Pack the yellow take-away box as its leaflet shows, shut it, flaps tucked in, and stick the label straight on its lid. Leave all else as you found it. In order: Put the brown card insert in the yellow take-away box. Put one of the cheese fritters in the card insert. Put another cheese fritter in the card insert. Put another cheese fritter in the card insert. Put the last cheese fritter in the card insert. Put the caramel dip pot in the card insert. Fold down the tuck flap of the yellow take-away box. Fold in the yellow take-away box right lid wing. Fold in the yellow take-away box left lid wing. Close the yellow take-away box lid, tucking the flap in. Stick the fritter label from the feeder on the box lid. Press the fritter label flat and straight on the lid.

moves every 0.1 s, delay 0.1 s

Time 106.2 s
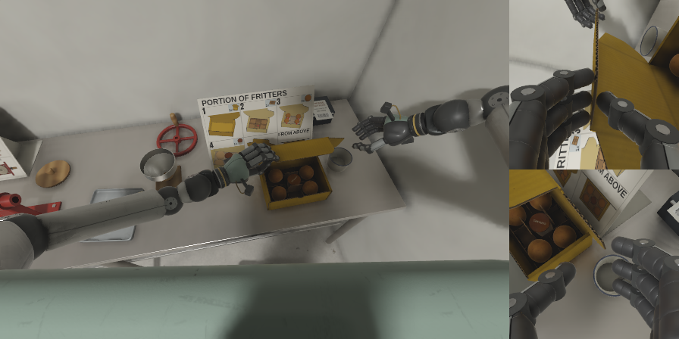C559 R580644366442576529539494592034t500473645i523525647m500525647r477525647e625594270 L507643347588505547503599483005t500512644i523490647m500490646r477489646e382610279

R490495521496487497500e486470553 L469497498490497500500m500491501r500492501
R495495514497492497500e490475535 L470497501484495499500i500495500
R499496505e495488516 L475497504478492499500t500503500
L481497504475491500500i500501501
L485498505475491500500
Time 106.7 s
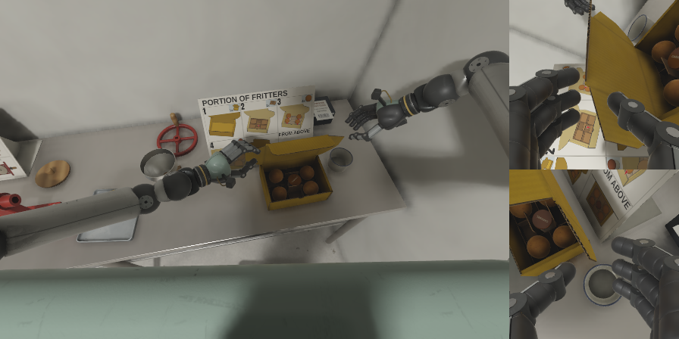C559 R578643373442580516524498597034t500473645i523525647m500525647r477525647e620584289 L493642348583519552507590456025t500522645i523478646m500479647r477480647e372601274

L487500507474490500500i500501500
L488501508474490500500
L489501508474491499500
L491502506474491499500
L493501506474491500500
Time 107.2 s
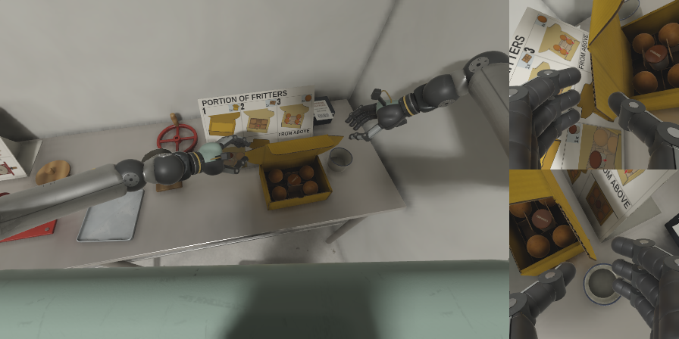C559 R578643374442580516524498597034t500473645i523525647m500525647r477525647e619584289 L486644353574547549519554418026t500523645i523479646m500479647r477479647e369594278

L495500505474491500500e506488523
L496500505474490500500
L496499505474490500500
L497498503477492500500
L498497502481494500500
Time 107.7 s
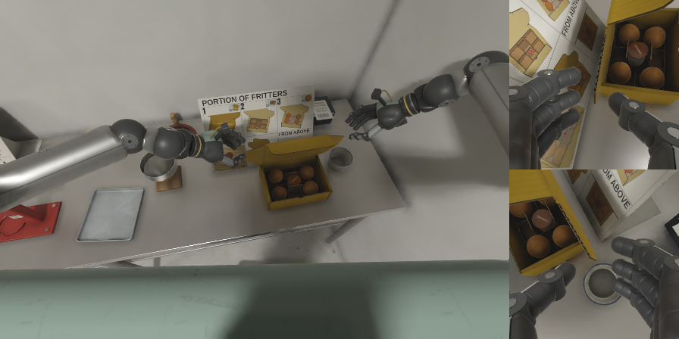C559 R578643374442580516525498597034t500473645i523525647m500525647r477525647e619584289 L484645356567566535533516407026t500523645i523479646m500479647r477479647e372589287

L499498500488496500500
hold
hold
hold
hold
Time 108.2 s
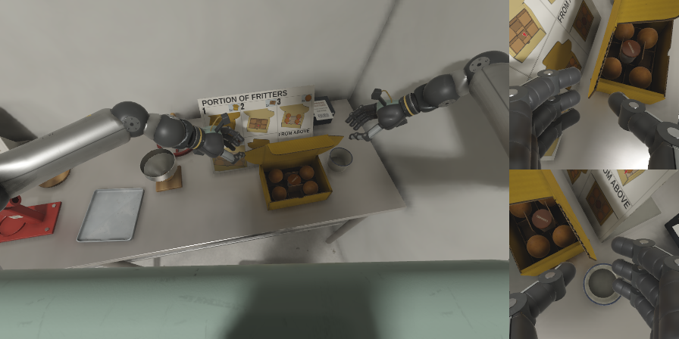C559 R578643373442580516525498597034t500473645i523525647m500525647r477525647e620584289 L484644356565570528538502407026t500523645i523479646m500479647r477479647e375588292

R495503498501499500500t500501500i500499500m500499500r500499500 L503504500t500498500i500502500m500502500r500502500
R491508497e499502500 L507508501501500500500t500496499
R489512497e500501498 L509511502t500499500i500501500r500501500
R488513498e500499499 L511511503t500497499i500501500m500502500r500502500
R487513498e499499501 L511512504t500500501m500501500r500501500
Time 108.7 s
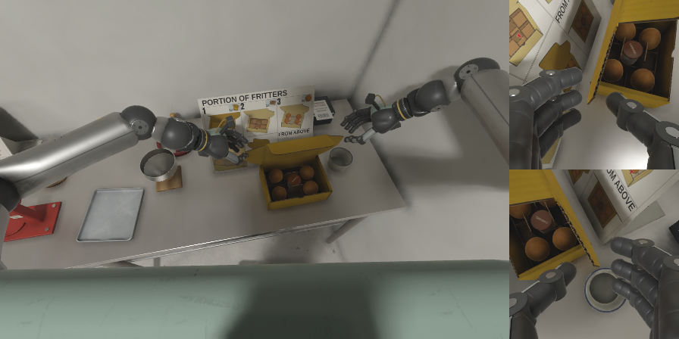C559 R574648373441579516524497597032t500474645i523524647m500524647r477524647e620584288 L488649357565570529538503407022t500521645i523480646m500481647r477481647e379591294

R488512498e498500502 L510511504r500500501
R490511498e498501502 L509510503t500501500m500499500r500499500
R492508499e497501502 L507507502
R495504499e497501502 L503503500
Re499500501
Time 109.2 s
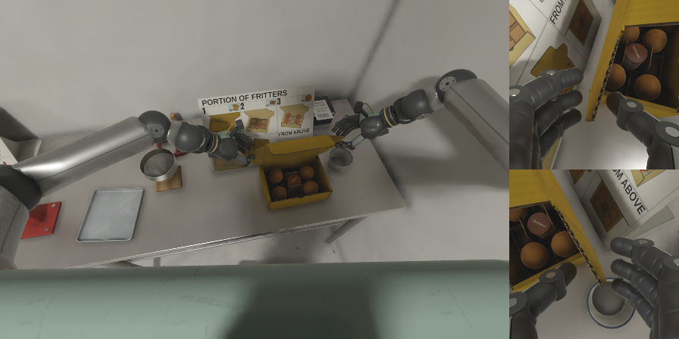C559 R569654373441579517524497597032t500474645i523524647m500524647r477524647e620584288 L492654359565570529538503407022t500521645i523481646m500481647r477481647e383594296

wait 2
Rt500501500i500498500m500498500r500498500 Lt500499500i500501500m500502500r500502500
Rt500505500i500495500m500495500r500495500 Lt500496500i500504500m500505500r500505500
Ri500495500m500495500r500495500 Lm500505500
Rt500505500i500495500m500495500r500495500 Lt500496500i500504500m500505500r500505500
Rt500505500i500495500m500495500r500495500 Lt500496500i500504500m500505500r500505500
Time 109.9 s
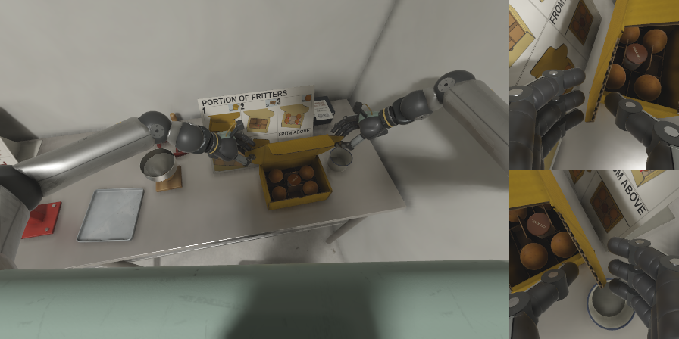C559 R569654373441579517524497597026t500477645i523520647m500520647r477520647e620584288 L492654359565570529538503407017t500519645i523484646m500484647r477484647e383594296

Rt500505500i500495500m500495500r500495500 Lt500496500i500504500m500505500r500505500
Rt500505500i500495500m500495500r500495500 Lt500496500i500504500m500506500r500505500
Rt500505500i500495500m500495500r500499500 Lt500496500i500505500m500506500r500505500
Rt500505500i500495500m500495500 Lt500496500i500505500m500506500r500503500
Rt500505500i500495500m500495500 Lt500501500i500505500r500500499
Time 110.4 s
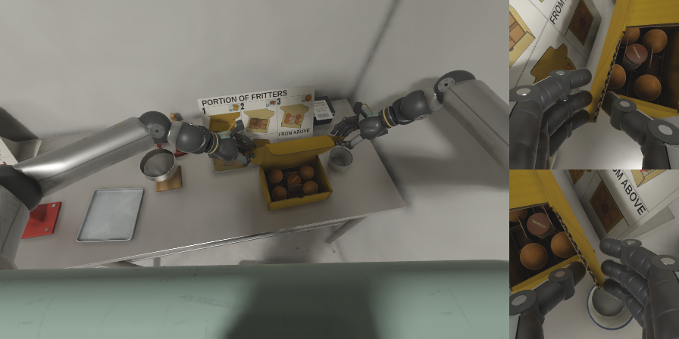C559 R569654373441579517524497597012t500483645i523514647m500514647r477515647e620584288 L492654359565570529538503407005t500514645i523489646m500491647r477490647e383594296

Rt500505500i500494500m500494500 Li500505500r500500499
Rt500505500i500494500m500494500 Lt500497499i500500499m500502499r500503499
Rt500505500i500495500m500495500 Lt500492498i500501499m500503499r500506499
Rt500502499i500499499m500499499r500497499 Lt500489496i500502498m500505497r500508498
Rt500505497i500499498m500497497r500495498 Lt500489496i500503499m500506497
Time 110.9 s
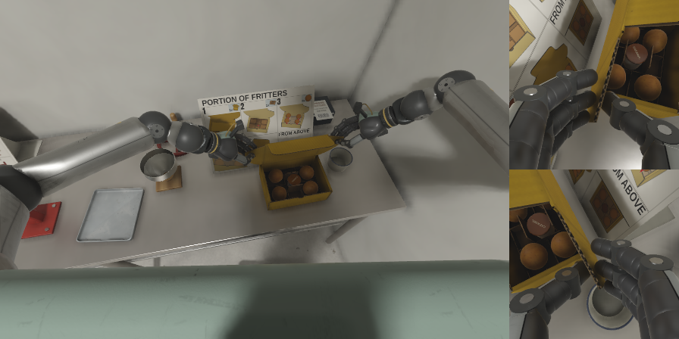C559 R569654373441579517524497597001t500489645i523506647m500508648r477516647e620584288 L492654359565570529538503407000t500513645i523494646m500495647r477491647e383594296

Rt500509495i500497497m500494496r500493497 Li500503499m500507497r500507497
R499499498501501501500r500494498 L499500499501499500500r500507497
R499499494501506501500m500493497 L501500495502494500500
R500500488501512502500 L503501489504487500500
R499501483501517504500 L506502485506481499500
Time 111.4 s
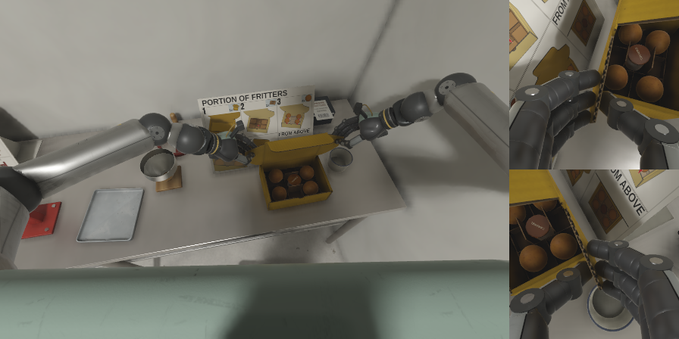C559 R569654372442579519527497596000t500491644i523503644m500508646r477514646e621585285 L493654359564570532541505409000t500511645i523496645m500495647r477492647e383595294

R497502480502520505500 L509503483507477498500e503522482
R494502481503521505500 L511503484508477498500e509526483
R491502482504520505500 L513502485508477497500e517533481
R490502486504517505500 L512502488507480497500i500503499m500508497e523535481
R490502489503514505500i500496499 L511502491506484498500i500505498e526530488
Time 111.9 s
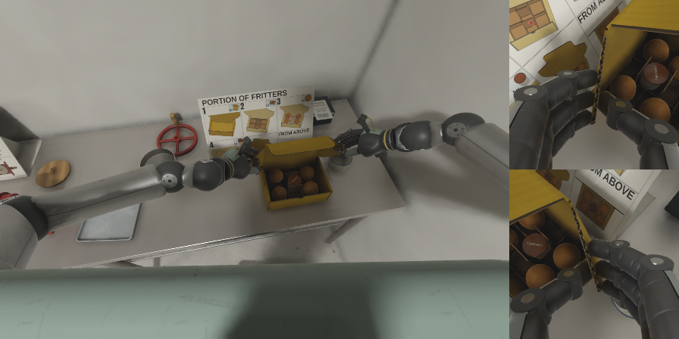C559 R568656364448573545562496578000t500492643i523505645m500508646r477512646e632585262 L497655352544561565576513436000t500510644i523494646m500494647r477494646e387611283

R490501490503512504500 L510502493506486498500i500507497r500503499e530524497
R489502490503512503500i500493497r500499500 L510502493506486497500e538525499
R488502490503513503500 L511503493507485497500e547528497
R487502491503513503500t500506498m500493498r500498500 L512503494507485497500i500509495r500501500e554529492
R485503490504514503500 L514504494508484497500e561531483
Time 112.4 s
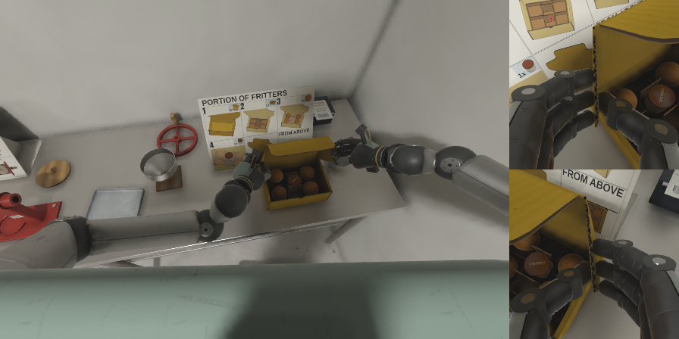C559 R565656360456568559578496562000t500491643i523507646m500508646r477511645e634584255 L501656349529553579590514458000t500510644i523492646m500494647r477496645e401622281

R483504490505516503500 L516504495510481496500t500492497i500511495r500499501e570532471
R484505489505515503500 L516505494511479495500t500493497m500508497r500502499e572527463
R488509487508510503500i500490497m500495498 L515507492511482496500e563518462
R493512486510505503500 L512509491511487498500e546510466
R497515486511501502500 L508512488510494500500e527506471
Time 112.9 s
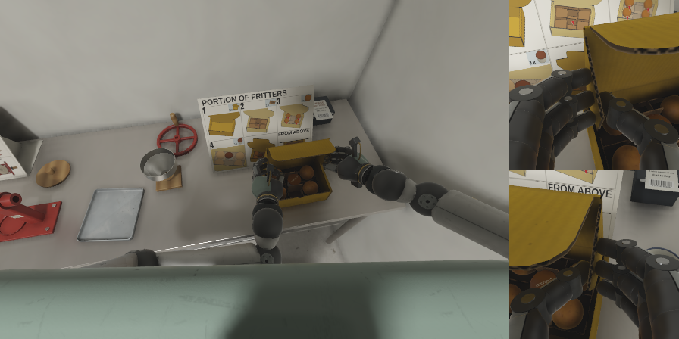C559 R559658355470559575592497539000t500490645i523510647m500507647r477509645e631591248 L507658347503537593599509493000t500511645i523489647m500494647r477497645e434636266

R498517486513500501500 L505514487509499502500e514505474
R498518487513499501500 L503516487509501503500e510504475
R499518489512499501500e488518488 L504518488509501502500i500511496m500507498e510502478
R499519491512499502500t500507497i500488496m500496499 L504519489508501502500e512501480
R498519492512499502500 L504520490507501502500e513500481
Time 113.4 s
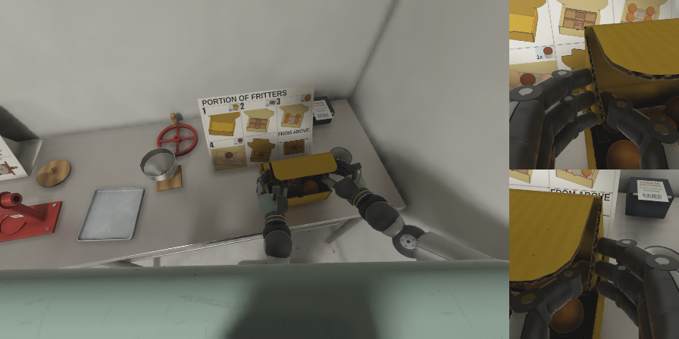C558 R560666349470539587593493535000t500490645i523511647m500507647r477509645e626599240 L509665341497520598599511501000t500511645i523490646m500494647r477497645e443639252

R497515493510499501500i500487495 L503517493506501502500e513499486
R496511494508499500500 L502514495505501502500i500512496m500507497e511499491
R496506497 Li500511496
hold
L502502500
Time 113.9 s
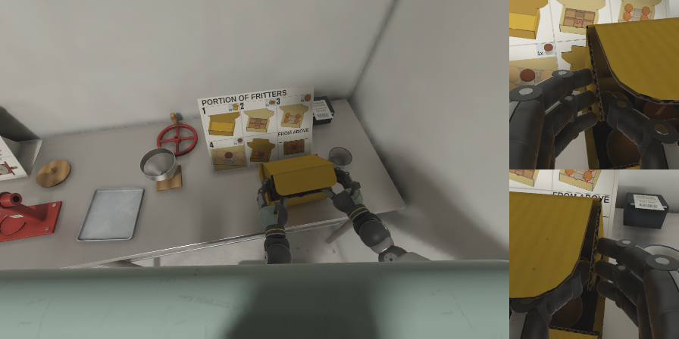C558 R561672346469523592594490534000t500490645i523510647m500508647r477509645e620608235 L510672337496508600599513503000t500511645i523491646m500494648r477497645e448638245

hold
hold
R496499499500500499500 L501502499t500495498i500507498m500504498
R496499499500502499500t500505498i500489496m500497499r500501500 Lt500499500i500502500m500501500e501500495
R497499499500503499500t500504498i500490496m500498499 L502501498t500501500i500499500m500499500r500499500
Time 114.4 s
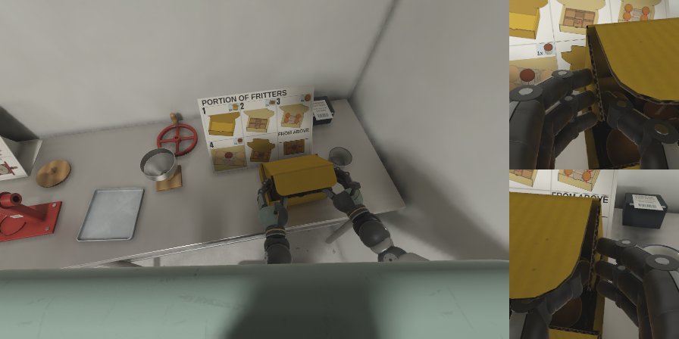C559 R561672346471523593594490532000t500490645i523510647m500508647r477509645e619608234 L510672337496509600599513503001t500512645i523490646m500494648r477497645e448638244

R498500499500504499500 L501501497e501499492
R498500499500504499500t500503498i500491497r500501500 L501500496t500501499i500500499m500500499r500498500e501499491
R497500499500503499500t500503499i500491497 L500499494499502500500t500502500m500500499e498500490
Ri500490497m500498499 L500497486497506499500t500504500i500498499m500497499r500496500e483502485
Rr500501500 L498496476495510499500t500507500i500494499m500491499r500490501
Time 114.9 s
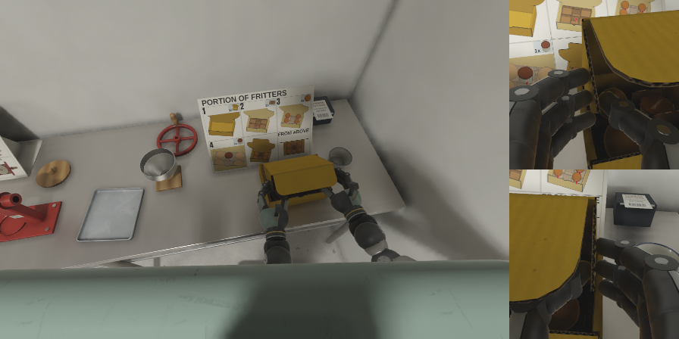C559 R561672346477523595596490526000t500490645i523509646m500508647r477510645e617610233 L510672335499511599599513500005t500513645i523487647m500491648r477496645e448638240

L494495471494515498500t500510500i500489499m500485498r500486501
L486495472492518497500t500512500i500487500m500484498r500484502
L470492480490520496500t500513500i500488501m500487500r500485502e416488490
Ri500492496m500499500 L459486489490521496500t500513500i500489501m500490501r500486501e410477490
L469476500489521501500t500513500i500489501m500491501r500486500e422474506
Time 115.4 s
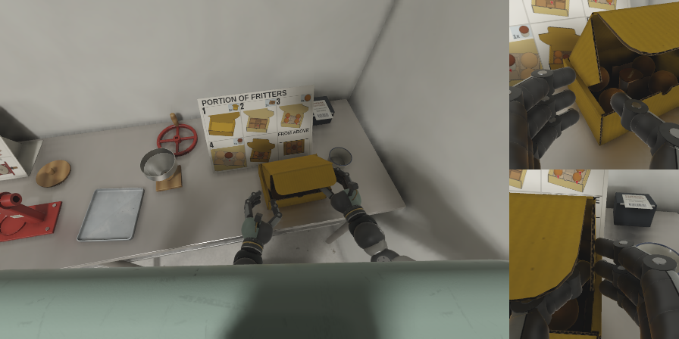C558 R561672346477523595596489526000t500489645i523508647m500507647r477511645e617611233 L502669322530525592594505468036t500527645i523473646m500473646r477477647e417637233

L490467509488521506500t500512500i500488500m500490500r500487500
L508464516488521510500t500512500i500489500m500489500r500488500
L520467520488521511500t500508500i500493500
L523475520489518510500t500504500i500497500
L521483517491514508500e499488560
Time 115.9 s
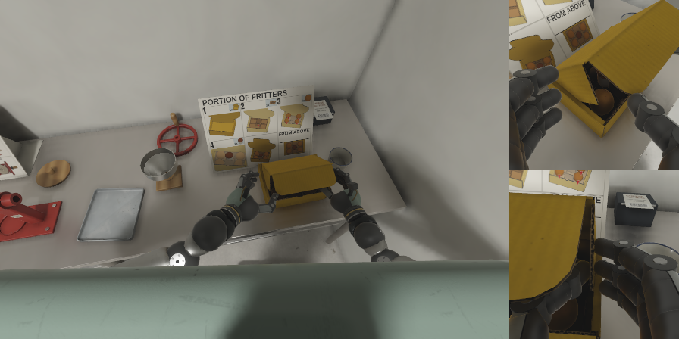C558 R561672346477523595596489526000t500489645i523508646m500507647r477511645e618611233 L504654328556549567574506433065t500542645i523459647m500460647r477460647e390626249

R500500499 L521486515492512507500e505485565
L522488515492512507500e514481569
L524490517491513508500e526480570
L526492517490513508500e538483564
L529492517489514509500e547482560
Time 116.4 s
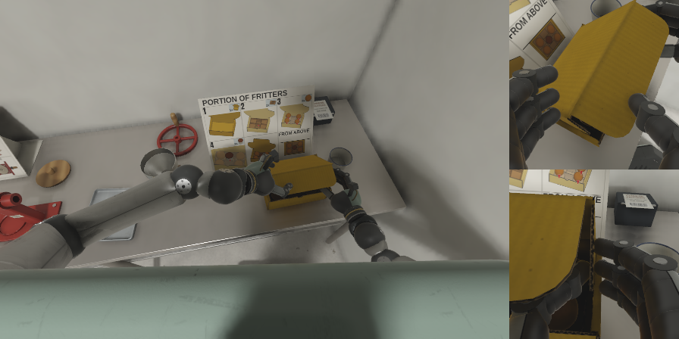C559 R561672346477523595596489526000t500489645i523508646m500507647r477511645e618610233 L518648336561568542553504415066t500543645i523458647m500459647r477459647e400617288

L533493518488518511500e557474560
L534495518486520512500e561465558
Ri500492497m500496498 L529498513486519512500e555460550
L520503508489516510500
L510510504494510506500
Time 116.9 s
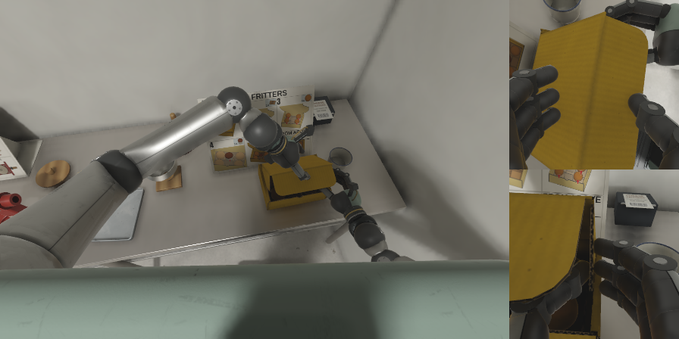C559 R561672346477523594596490526000t500489645i523507646m500506647r477511645e617610232 L532647343554584508525493404066t500543645i523458647m500459647r477459647e423603311

Rm500498499 L503517500497505503500
L499517499
L499513499
L499508499
hold
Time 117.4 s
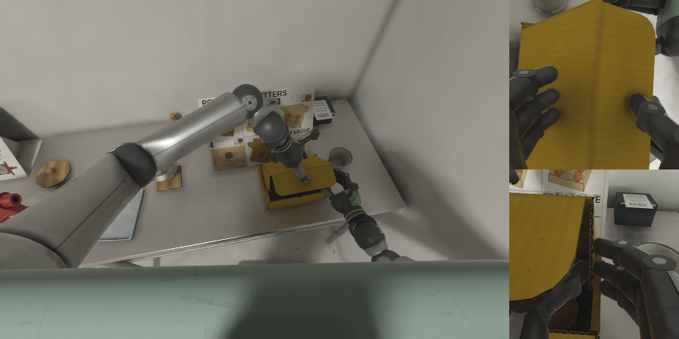C559 R561672346477523595596489526000t500489645i523507646m500506646r477511645e617610232 L534655343551586500519489402066t500543645i523458647m500459647r477459647e431601313

Rm500499500
hold
Rt500503499i500495498 Lt500498500i500502500m500502500r500502500
Rt500501499i500498499m500500499 L497498498t500495500i500505500m500505500r500505500
R500500498t500499500i500501500 L495498498t500491500i500509500m500509500r500509500
R500499497m500501500r500501500 Lt500489500i500511500m500511500r500511500
R500499496t500499500i500501500m500501500r500502500 L498499499t500488500i500512500m500512500r500511500
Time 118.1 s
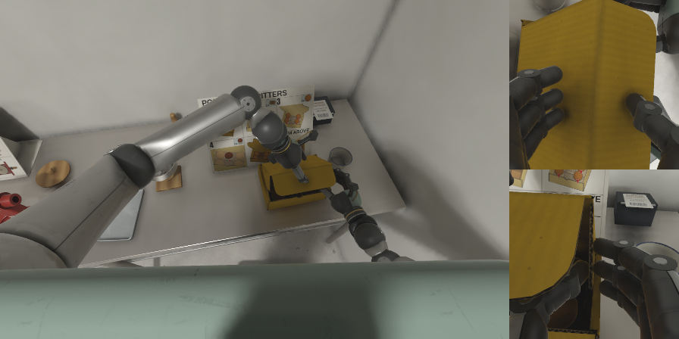C559 R561672345477523594596489526002t500487645i523508646m500507646r477511645e617610232 L533655343551586501519490402056t500538645i523464647m500465647r477465647e430601313

R500498496t500499500i500501500m500502500 Lt500498499i500500499m500500499r500501499
R500497495500499499500t500497500i500503500m500504500r500504500 Lt500498499i500498499m500498499r500501499
R503495487498495499500t500493500i500507500m500509500r500508501 Lr500501499
R507493478495490499500t500491499i500511500m500512500r500511501 L499499498
R512492475492485500500t500491499i500511500m500512500r500511501
